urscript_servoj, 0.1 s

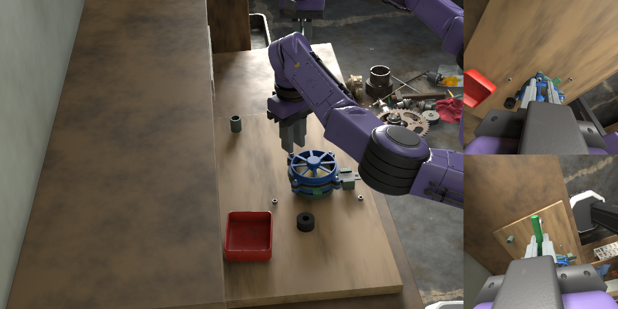R joints 107 67 103 102 -8 -158 -153, 453 -340 215, 0 0 -100, -99 17 0, 11. L joints 106 -4 86 66 -37 -112 54, 489 -108 110, 0 0 -100, -80 -61 0, 21. Torso joints 607. Base. Camera 538 1027 982, 6 -78 -62, -100 -1 -7
servoj([1.8620, 1.1689, 1.8017, 1.7728, -0.1408, -2.7526, -2.6731]) # right
rq_move(225) # right
servoj([1.8523, -0.0672, 1.4978, 1.1571, -0.6424, -1.9502, 0.9345]) # left
rq_move(198) # left
set_torso([0.607])
set_base([0.000, 0.000, 0.0000])

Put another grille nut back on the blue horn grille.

servoj([1.8725, 1.1658, 1.7945, 1.7691, -0.1321, -2.7587, -2.6670]) # right
rq_move(255) # right
servoj([1.9229, 0.0869, 1.4896, 1.4464, -0.6066, -1.9034, 1.1123]) # left
set_torso([0.606])
